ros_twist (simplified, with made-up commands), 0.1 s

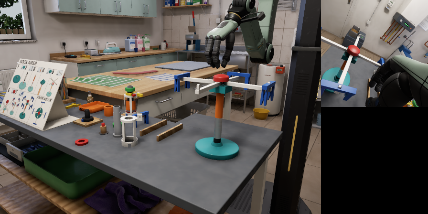R 150 417 283, 1 4 -100, 41 91 5, 24, tips 19 35 149, 30 78 150, 8 78 150, -13 49 80. Base. Camera -190 1375 402, 52 -81 -28, -84 -54 0

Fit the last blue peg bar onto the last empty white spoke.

twist: {linear: {x: 0.200, y: -0.017, z: -0.071}, angular: {x: 0.01, y: -0.05, z: -0.68}}
gripper: {position: 0.024}
thumb: {thumb_x: 0.000, thumb_y: 0.000, thumb_z: 0.000}
index: {index_x: 0.000, index_y: 0.000, index_z: 0.000}
middle: {middle_x: 0.000, middle_y: 0.000, middle_z: 0.000}
ring: {ring_x: 0.000, ring_y: 0.000, ring_z: 0.000}
cmd_vel: {linear: {x: 0.000, y: 0.000}, angular: {z: 0.00}}
